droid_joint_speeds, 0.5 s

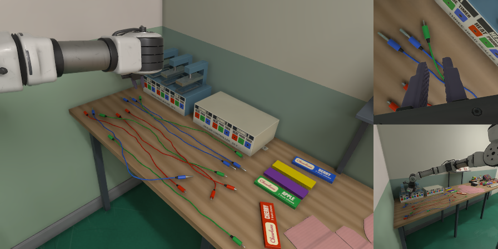R joints 9 83 -103 75 70 -58 16, 836 327 105, 33 19 -93, 81 -55 18, 19. Torso joints 682. Base. Camera 235 -500 631, 61 55 -58, 70 -71 6

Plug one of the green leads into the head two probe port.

[-0.07, -0.04, 0.01, -0.12, 0.00, 0.04, -0.08, 0.82, 0.001, 0.000, 0.000, 0.000]
